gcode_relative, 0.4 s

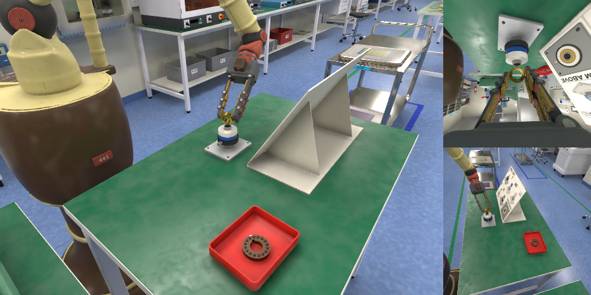R 452 297 118, 21 -79 -58, 97 26 0, 38. Camera 908 -298 486, -53 65 -55, 78 62 -3

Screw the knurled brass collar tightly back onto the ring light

G91 G1 X1.3 Y-3.6 Z2.1 A16.0 B4.1 C1.0 S26.9
